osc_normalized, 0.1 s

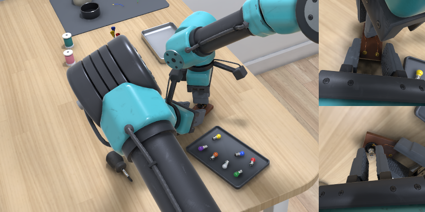R 749 -12 44, 0 0 -100, -83 56 0, 17. L 723 28 23, 39 -75 -53, -89 -46 0, 39. Camera -116 383 873, 71 -23 -67, -39 -92 -9

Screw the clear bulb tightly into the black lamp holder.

[0.000, 0.000, 0.000, 0.000, 0.001, 0.324, 0.65, 0.000, 0.000, 0.000, 0.000, 0.000, 0.000, 0.33]
